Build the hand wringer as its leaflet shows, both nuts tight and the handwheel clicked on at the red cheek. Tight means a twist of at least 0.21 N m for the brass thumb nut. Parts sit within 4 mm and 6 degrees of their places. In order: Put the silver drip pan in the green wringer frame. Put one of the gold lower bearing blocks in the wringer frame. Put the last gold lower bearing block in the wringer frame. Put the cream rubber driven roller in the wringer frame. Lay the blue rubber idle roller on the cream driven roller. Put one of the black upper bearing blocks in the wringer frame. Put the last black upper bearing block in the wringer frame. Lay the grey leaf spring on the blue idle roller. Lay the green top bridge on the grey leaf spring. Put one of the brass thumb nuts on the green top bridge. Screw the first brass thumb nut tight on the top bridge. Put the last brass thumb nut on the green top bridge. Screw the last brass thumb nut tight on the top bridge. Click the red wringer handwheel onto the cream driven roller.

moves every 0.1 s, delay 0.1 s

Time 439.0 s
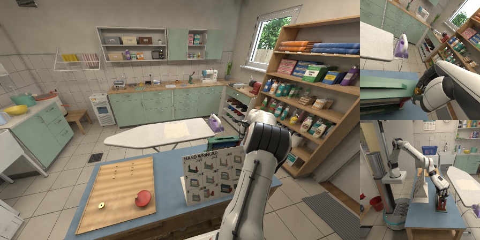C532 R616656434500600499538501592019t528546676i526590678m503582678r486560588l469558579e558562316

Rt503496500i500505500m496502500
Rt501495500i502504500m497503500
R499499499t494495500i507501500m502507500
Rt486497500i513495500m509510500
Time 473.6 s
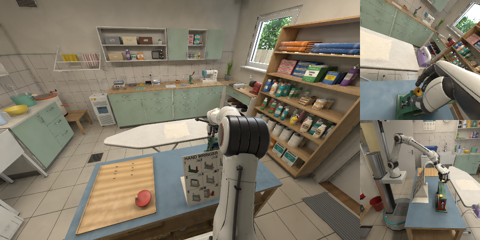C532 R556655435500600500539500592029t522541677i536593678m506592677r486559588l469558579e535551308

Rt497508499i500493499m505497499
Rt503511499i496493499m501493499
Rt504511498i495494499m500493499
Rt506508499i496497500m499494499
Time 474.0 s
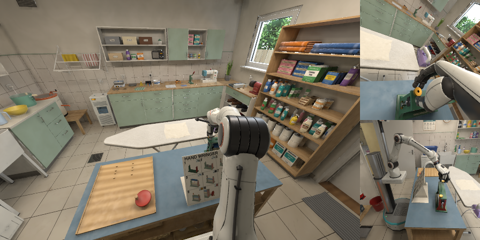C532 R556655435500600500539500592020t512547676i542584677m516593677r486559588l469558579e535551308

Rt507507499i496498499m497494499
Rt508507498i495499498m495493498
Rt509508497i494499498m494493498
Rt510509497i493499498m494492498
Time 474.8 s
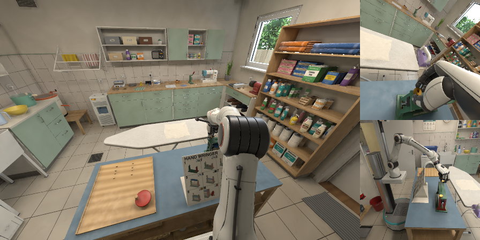C532 R556655435500600500539500592020t526546677i530591678m506585677r486559588l469558579e535551308

Rt504499500i498502500m496500500
Rt503496500i500505500m495503500
Rt501495500i503504500m497504500
Rt494495500i508501500m503507500
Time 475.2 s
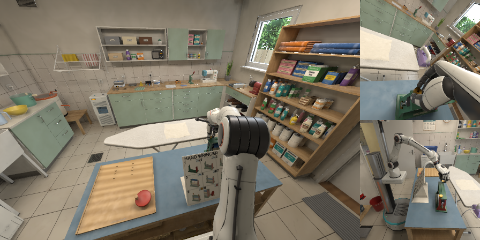C532 R556655435500600500539500592021t532546677i525594678m501583677r486559588l469558579e535551308

Rt486497500i513495500m510510500
Rt481500500i514491500m514510500
Rt486503500i510490500m512506500
Rt494507499i503492499m507500499
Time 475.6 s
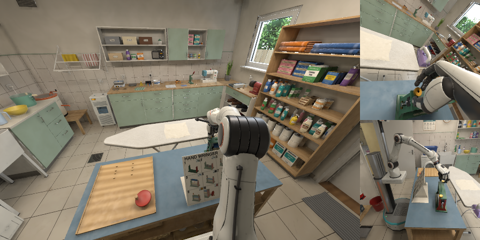C532 R556655435500600500539500592030t518541677i539591678m509594677r486559588l469558579e535551308

Rt501510498i497493499m503494499
Rt504512498i495494499m500492499
Rt505509499m499493499
Rt506508499i496497499m498494499
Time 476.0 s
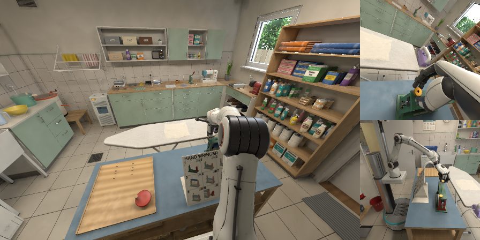C532 R556655435500600500539500592019t513547676i541583677m517592677r486559588l469558579e535551308

Rt507508499i495499499m496494499
Rt509508498i494500499m494493499
Rt510508497i493500498m493492498
Rt510509497i493499498m494491498
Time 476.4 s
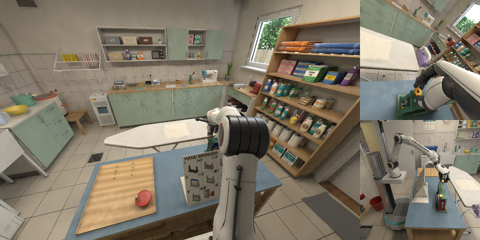C532 R556655435500600500539500592021t516546677i537586678m513591677r486559588l469558579e535551308

Rt509510497i493498498m495491498
Rt508511498i493497499m496491499
Rm497492499
Rt504500500i497501500m497498500
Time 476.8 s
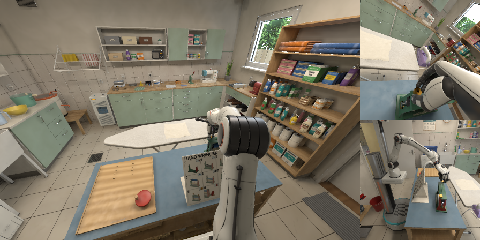C532 R556655435500600500539500592020t527546677i528591677m505584677r486559588l469558579e535551308

Rt503497500i500504500m495502500
Rt502496499m496503500
Rt497496499i505502499m500506500
Rt489496500i511497500m507509500
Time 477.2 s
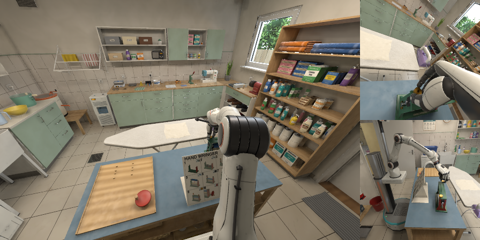C532 R556655435500600500539500592023t532545677i526595678m500584677r486559588l469558579e535551308

Rt482499500i515493500m513510500
Rt483501500i513491500m514508500
Rt491505500i506492500m509502500
Rt499508499i499493499m504496499
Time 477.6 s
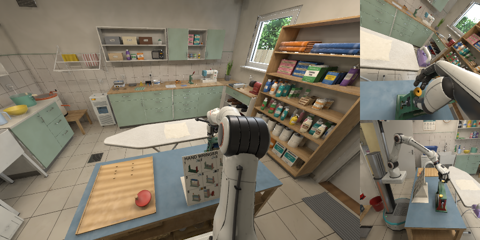C532 R556655435500600500539500592029t517542676i540590678m510594677r486559588l469558579e535551308

Rt503512499i495493499m500493499
Rt505509499i495495499m499492499
Rt506508499i496497499
Rt507507498i496498499m497494499
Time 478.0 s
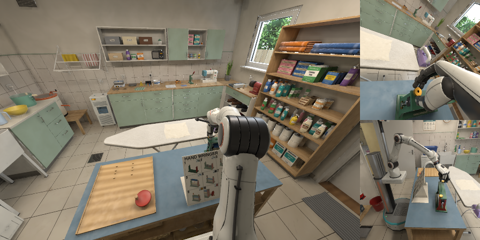C532 R556655435500600500539500592019t513547677i540583677m516592677r486559588l469558579e535551308

R500500498t508508498i495499499m495493498
Rt509508498i494499499m494492499
Rt510509497i493499498m494491498
Rt510509497i492498498m494491498
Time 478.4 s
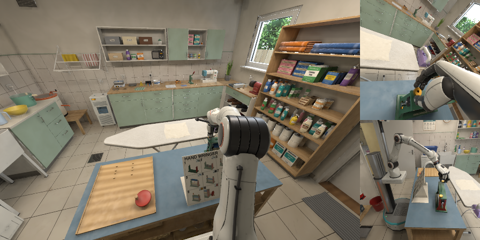C532 R556655435500600500539500592021t518546677i536587678m512590677r486559588l469558579e535551308

Rt509510497i492497498m495491498
Rt507510498i494496499m497491499
Rt504501500i497500500m497497500
Rt503498500i499503500m496500500
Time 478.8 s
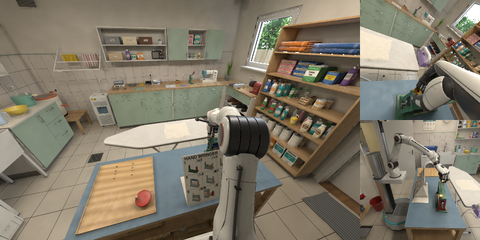C532 R556655435500600500539500592019t529547676i526592678m504583677r486559588l469558579e535551308

Rt502496500i500504500m495503500
Rt499496500i503503500m498504500
R500499499t492496500i509499500m504508500
Rt484498500i514494500m511510500
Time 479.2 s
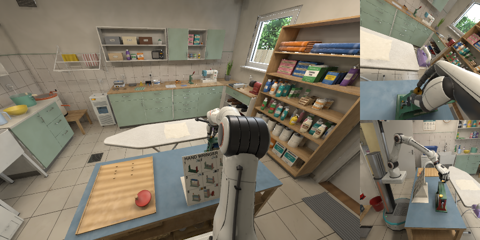C532 R556656435500600500539500592025t532544677i526596678m500585677r486559588l469558579e535551308

Rt482500500i514490500m514509500
Rt488503500i508491500m511505500
Rt496507499i501493499m506499499
Rt502511498i496493498m502494499
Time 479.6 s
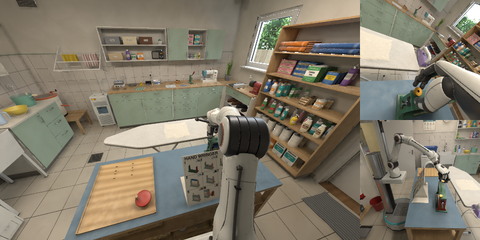C532 R556656435500600500539500592027t513542677i543587678m514595677r486559588l469558579e535551308

Rt504511498i495494498m500492499
Rt505508499i496496499m499493499
Rt506507499i496497499m498494499
Rt508507498i496498499m496493498
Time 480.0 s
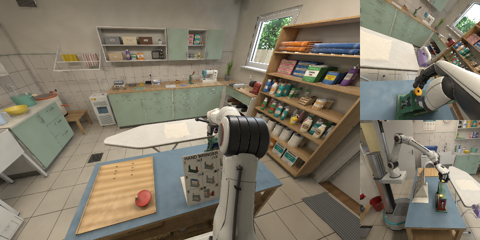C532 R556656435500600500539500592019t513547676i540584677m517592677r486559588l469558579e535551308

Rt509508498i494499499m494493499
Rt510508498i493499499m493492499
Rt510509498i492499499m494491499
Rt509510497i493498498m495490498
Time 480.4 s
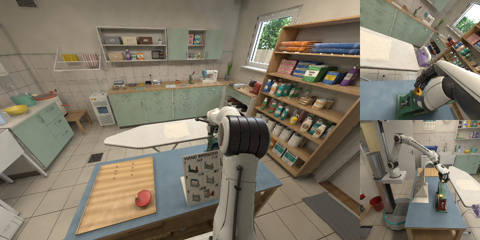C532 R556655435500600500539500592021t520546677i535588678m510589677r486559588l469558579e535551308

Rt507511497i493497498m496491498
Rt505511497m497492498
Rt503499500i498501500m497499500
Rt503496500i500504500m495502500
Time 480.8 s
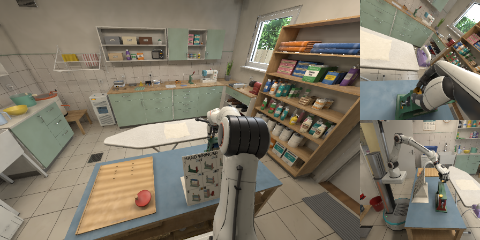C532 R556656435500600500539500592018t530547676i526592678m504582677r486559588l469558579e535551308

Rt502495500i502504500m496503500
Rt495495500i506501500m501507500
Rt487497500i512496500m509510500
Rt482500500i515491500m514510501
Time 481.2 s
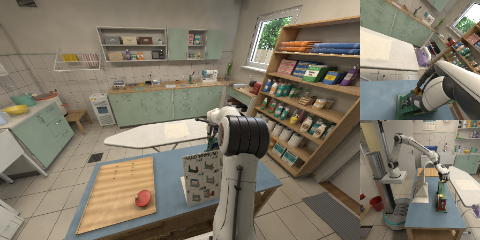C532 R556656435500600500539500592027t531542677i528596678m500586677r486559588l469558579e535551308

Rt485503499i511490499m513506500
Rt493505499i504492499m508501499
Rt500509499i498493499m503495499
Rt503511499i495494499m500493499
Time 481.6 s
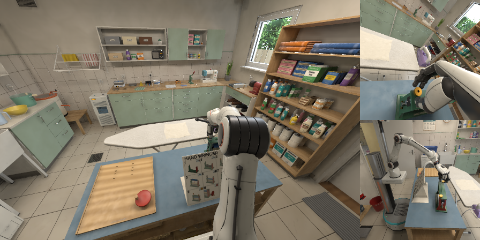C532 R556656435500600500539500592024t512544676i543585677m516595677r486559588l469558579e535551308

Rt505509499m499493499
Rt506508499i496497499
Rt507507498i496498499m497493498
Rt508507498i495499499m495493499
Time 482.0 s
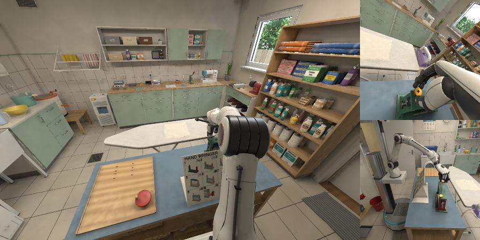C532 R556655435500600500539500592019t513547676i540584677m516592677r486559588l469558579e535551308

Rt510508498i493499499m493492499
Rt510509498i492499499m493491499
Rt510510497i492498498m494490498
Rt508510497i493497498m496491498
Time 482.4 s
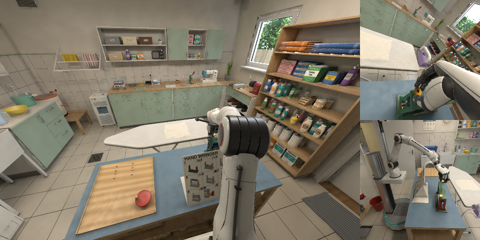C532 R556655435500600500539500592021t522546677i533589678m509588677r486559588l469558579e535551308

Rt506510497i495496498m497492498
Rt504500500i497501500m497498500
Rt503497500i499503499m496501500
Rt502496500i500504499m496503500
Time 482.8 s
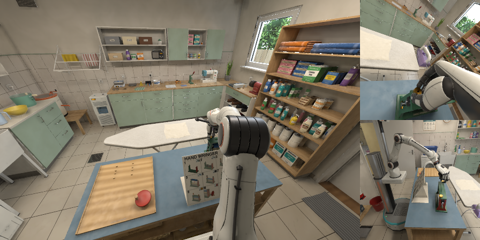C532 R556656435500600500539500592019t530547676i526592678m503582677r486559588l469558579e535551308

Rt498496500i504502500m499505500
Rt490496500i510499500m506508500
Rt483498500i515493500m512510500
Rt482501500i514490500m514509500
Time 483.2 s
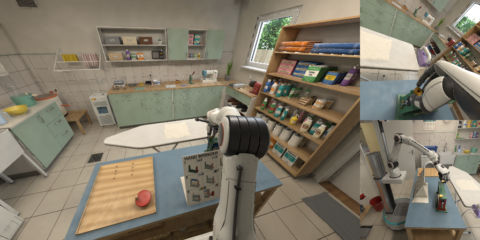C532 R556656435500600500539500592028t528542676i530595677m502588677r486559588l469558579e535551308

Rt489504500i507491500m510504500
Rt498508500i500493500m505497500
Rt503511498i495493499m501493499
Rt504511498i495494499m499492499
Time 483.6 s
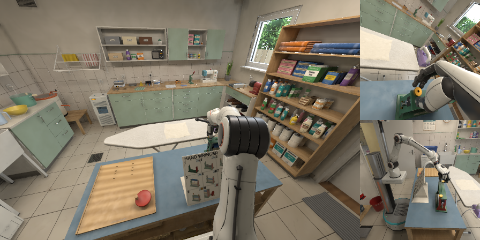C532 R556656435500600500539500592023t512545676i543584677m516595677r486559588l469558579e535551308

Rt506508499i496497499
Rt507507499i496498499m497494499
Rt508507498i495499498m496493498
Rt509508498i494499499m494492499
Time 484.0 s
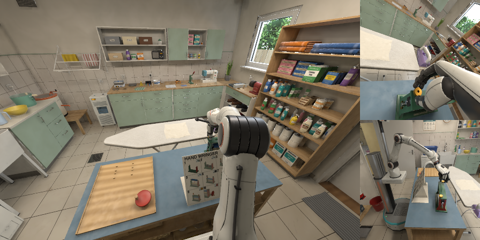C532 R556655435500600500539500592019t514547677i539584678m516592677r486559588l469558579e535551308

Rt510508497i493499498m494491498
Rt510509498i492498499m494491499
Rt509510497i492497498m495490498
Rt507510498i494496499m496491499
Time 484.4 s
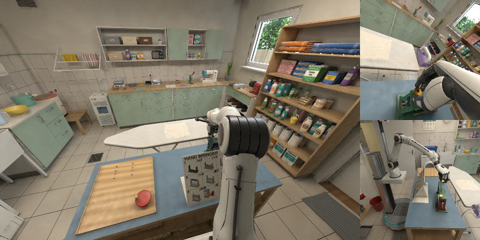C532 R556656435500600500539500592021t524546677i532590678m508587677r486559588l469558579e535551308

Rt505511497i496496498
Rt503499500i499502500m496500500
Rt503496500i500505500m495503500
Rt500495500i502504500m497504500
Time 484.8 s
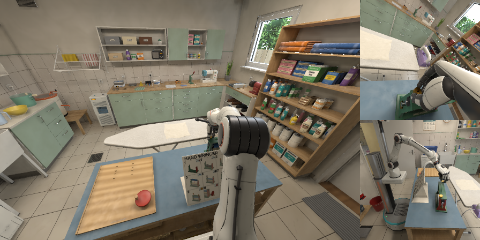C532 R556656435500600500539500592018t531547677i525593678m503582677r486559588l469558579e535551308

Rt493495500i508500500m503507500
Rt485497500i513495500m510510500
Rt482500500i515491500m514510500
Rt487503500i510491500m512506500
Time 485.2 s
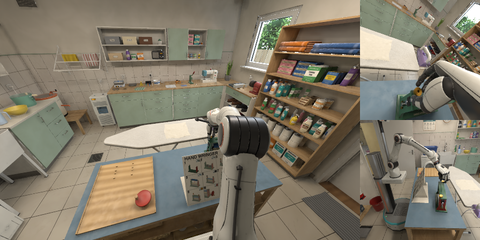C532 R556656435500600500539500592029t524542677i534594678m504590677r486559588l469558579e535551308

Rt495506499i503492499m507499499
Rt501510499i497493499m502494499
Rt503512498i494493499m500492499
Rt505508499i496496499m499493499
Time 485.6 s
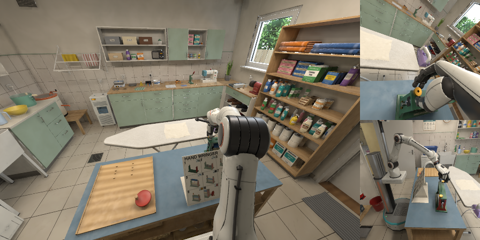C532 R556656435500600500539500592020t513547676i542583677m516593677r486559588l469558579e535551308

Rt506507499i496497499m498494499
Rt507507498i496498498m496493498
Rt509508498i494499499m494493498
Rt510508497i493500498m493492498
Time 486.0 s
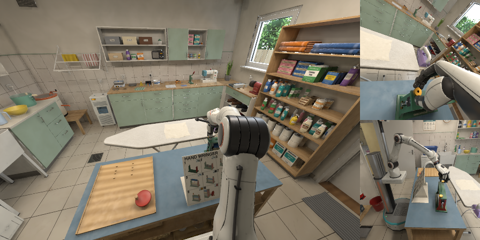C532 R556655435500600500539500592020t515547677i539585678m515592677r486559588l469558579e535551308

Rt510509498i492499499m494491499
Rt509510497i492498498m495490498
Rt507510498i493497499m496491499
Rt505510497m497492498
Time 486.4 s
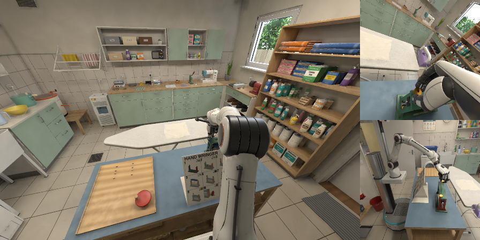C532 R556656435500600500539500592020t526546677i530591678m507586677r486559588l469558579e535551308

Rt503500500i498501500m497498500
Rt503497500i500504500m495501500
Rt502496500m496503500
R500500499t497495500i505502500m500506500
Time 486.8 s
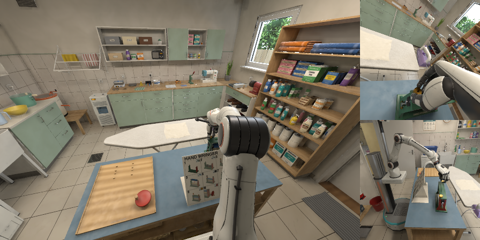C532 R556656435500600500539500592020t531546677i526594678m502582677r486559588l469558579e535551308

Rt489496500i511497500m507509500
Rt482499500i515492500m513510500
Rt483501500i513490499m514508500
Rt491505500i506492500m509502500
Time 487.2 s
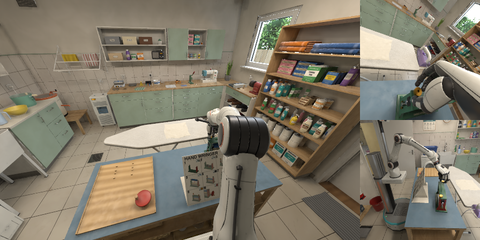C532 R556656435500600500539500592029t521541677i537592678m507592677r486559588l469558579e535551308

Rt499509499i499493499m504496499
Rt503512498i495493499m501493499
Rt505509499i495495499m499493499
Rt506508499i496497499m499494499
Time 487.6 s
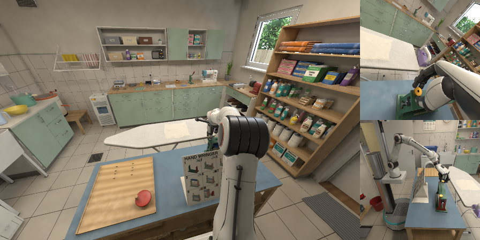C532 R556656435500600500539500592019t512547676i542583677m517593677r486559588l469558579e535551308

Rt507507499i496498499m497494499
Rt508507498i495499499m495493499
Rt510508497i493499498m494492498
Rt510509497i492499498m493491498
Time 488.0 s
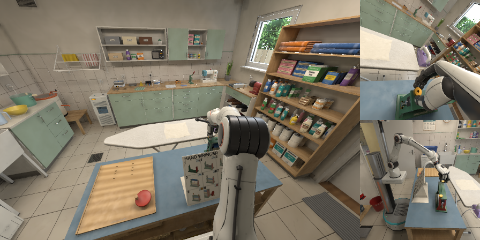C532 R556656435500600500539500592020t516547677i538586678m514591677r486559588l469558579e535551308

Rt509509497i492498498m494491498
Rt508510498i493497499m495491499
Rt506510498i494496499m497492499
Rt504501500i496501500m497497500
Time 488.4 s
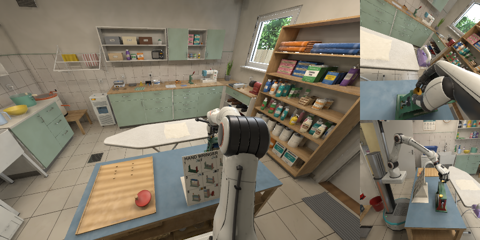C532 R556656435500600500539500592020t527546677i529591678m506584677r486559588l469558579e535551308

Rt503498500i499503500m496500500
Rt503496499i501504499m496503500
Rt500496499i504503499m498505500
Rt492496500i509499500m504508500
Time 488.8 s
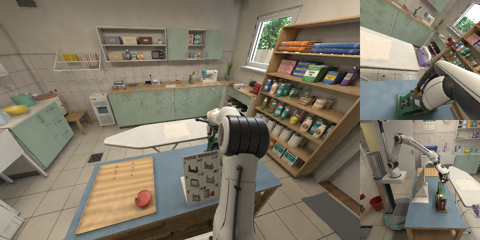C532 R556656435500600500539500592022t532545677i526594678m501583677r486559588l469558579e535551308

Rt484498500i514494500m511510500
Rt482500500i514490500m514509500
Rt488503500i508491500m511505500
Rt496507500i501493500m506498500
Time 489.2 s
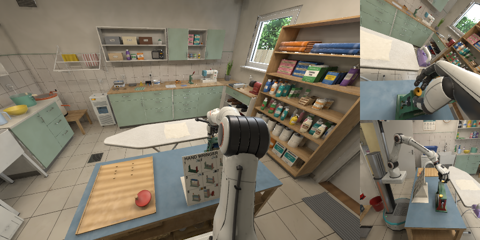C532 R556656435500600500539500592029t520542676i538592678m508593677r486559588l469558579e535551309

Rt502511499i496493499m502493499
Rt504511499i495494499m500492499
Rt505508499i496496499m499493499
Rt506507499i496497499m497494499
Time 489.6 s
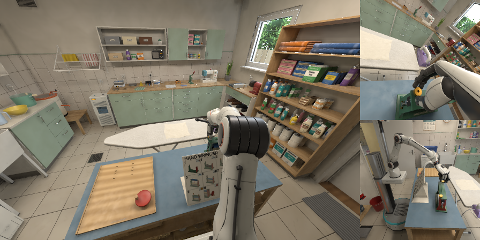C532 R556656435500600500539500592019t513547676i541583677m517592677r486559588l469558579e535551309

Rt508507498i495498499m496494498
Rt509508498i494499499m494493498
Rt510508497i493499498m494492498
Rt510509497i492499498m494491498
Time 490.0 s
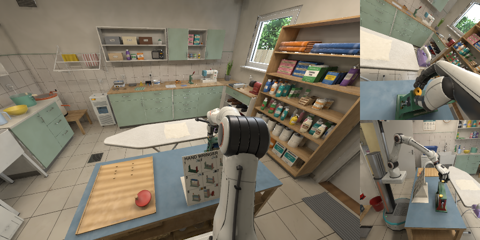C532 R556656435500600500539500592021t517546677i537587678m513591677r486559588l469558579e535551308

Rt509510497i492498498m495490498
Rt507510498i493497499m496491499
Rt505510498m497492499
Rt503500500i498501500m496499500
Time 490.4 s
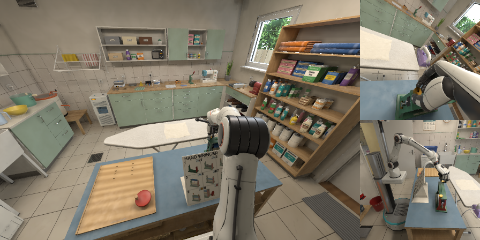C532 R556656435500600500539500592019t528547677i527592678m505584677r486559588l469558579e535551309

Rt503496500i500504500m495502500
Rt501495500i502504499m496504500
Rt495495500i507501499m501507500
Rt487497500i512496500m509510500
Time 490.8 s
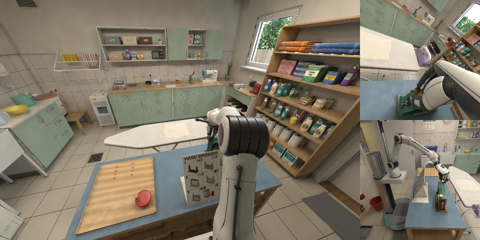C532 R556656435500600500539500592024t532544677i526595678m500584677r486559588l469558579e535551309

Rt482500500i514492500m514510500
Rt485503500i511491500m513506500
Rt493505499i504492499m508501499
Rt500509499i498493499m503495499
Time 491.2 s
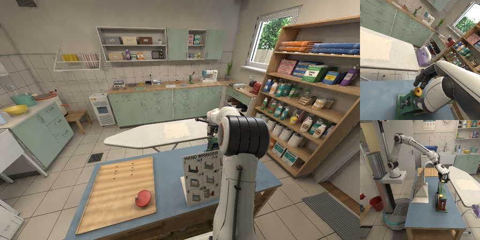C532 R556656435500600500539500592028t514542677i542588677m513595677r486559588l469558579e535551308

Rt503511498i495493499m500493499
Rt505509499i496496500m499493499
Rt506508499
Rt507507499i496498499m497494499
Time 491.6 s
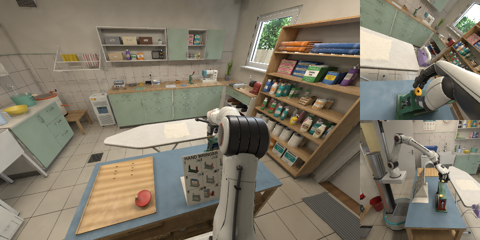C532 R556656435500600500539500592019t513548676i540583677m516592677r486559588l469558579e535551308

Rt508507498i495499499m495493499
Rt510508497i493500498m494492498
Rt510509497i492499498m493491498
Rt510510497i492498498m494491498
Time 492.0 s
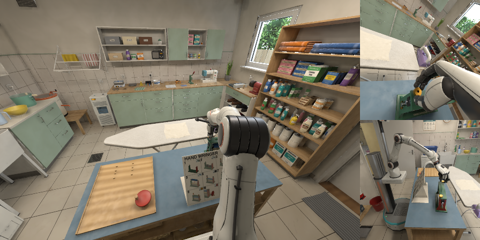C532 R556656435500600500539500592021t519546677i536588678m512590677r486559588l469558579e535551308

Rt508510498i493497499m495491499
Rt506511498i494496499m497492499
Rt504501500i497501500m497498501
Rt503497499i499503499m496501500
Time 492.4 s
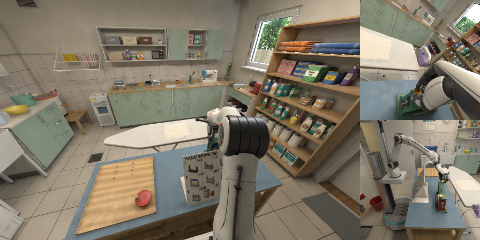C532 R556656435500600500539500592019t529547677i526592678m504582677r486559588l469558579e535551308

Rt503496499i501504499m496503500
Rt498496500i504502500m499505500
Rt490496500i510499500m506509500
Rt483498500i514493500m512510500
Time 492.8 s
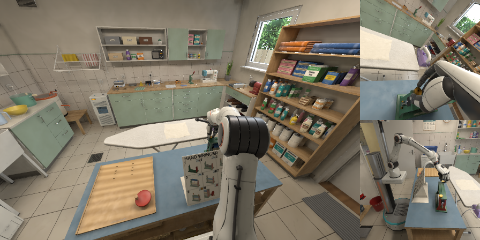C532 R556656435500600500539500592025t532543676i527596677m500585677r486559588l469558579e535551309

Rt483501500i514490500m514509500
Rt489504500i507491500m510503500
Rt497508499i500493499m505497499
Rt502511499i495493499m501493499
